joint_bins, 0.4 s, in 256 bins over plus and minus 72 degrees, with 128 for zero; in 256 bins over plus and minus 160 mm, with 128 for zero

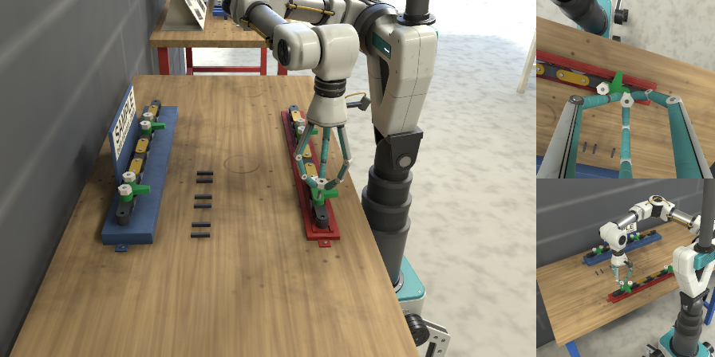R joints 111 -14 -90 88 -75 86 -147, 296 266 94, 0 0 -100, 36 93 0, 18, tips 0 -14 198, 15 9 199, -13 8 199. Torso joints 275. Base. Camera 585 1130 666, -17 -83 -53, -98 18 3

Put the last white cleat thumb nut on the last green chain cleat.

127 130 128 130 127 127 129 5 128 128 128 128 127 127 128 128 128 128 128 128 128
